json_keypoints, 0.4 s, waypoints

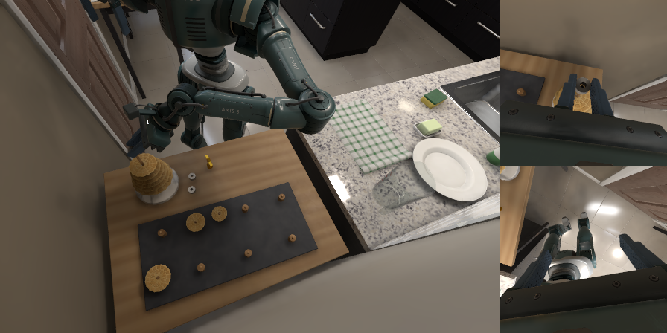R 234 -169 364, 0 0 -100, 0 -100 0, 110. L 493 92 243, 57 -52 -64, -68 -73 -1, 23. Base. Camera 647 490 758, -45 -17 -88, -47 88 7
{"right": {"points": [234.0, -168.7, 483.9, 234.2, -103.7, 363.9, 233.8, -233.7, 363.9]}, "left": {"points": [424.8, 154.3, 318.9, 478.7, 76.0, 242.5, 507.8, 107.5, 242.8]}, "base": [0.0, 0.0, 0.000]}

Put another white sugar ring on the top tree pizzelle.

{"right": {"points": [234.3, -168.5, 483.5, 234.5, -103.5, 363.6, 234.1, -233.5, 363.5]}, "left": {"points": [424.4, 154.7, 268.5, 478.5, 77.6, 191.4, 506.3, 107.6, 191.7]}, "base": [-0.1, -0.1, 0.000]}
